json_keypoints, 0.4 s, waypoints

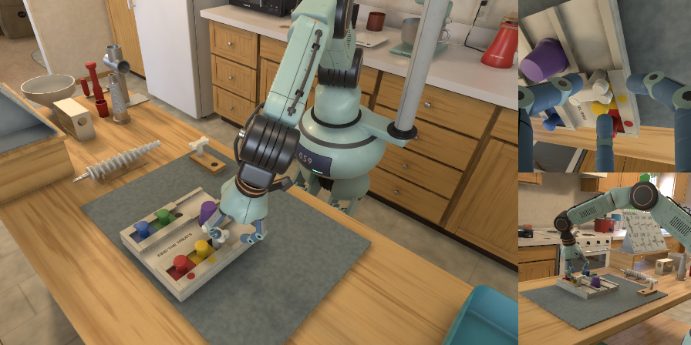R 566 148 112, 2 -33 -94, 71 67 -22, 47, tips 0 -32 147, 27 16 146, -27 16 147. Base. Camera 894 508 626, -59 -53 -61, -68 73 3
{"arm": {"points": [564.1, 187.4, 224.9, 542.5, 125.3, 119.1, 589.8, 170.1, 104.2], "thumb": [0.0, -31.5, 146.6], "index": [27.3, 16.0, 146.2], "middle": [-27.0, 15.6, 146.6]}, "base": [0.0, 0.0, 0.000]}

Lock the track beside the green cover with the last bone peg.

{"arm": {"points": [563.7, 184.5, 232.8, 541.9, 122.2, 127.1, 589.2, 167.0, 112.1], "thumb": [0.0, -31.9, 146.1], "index": [27.5, 15.8, 146.1], "middle": [-26.9, 15.4, 146.7]}, "base": [-0.2, -0.1, 0.000]}
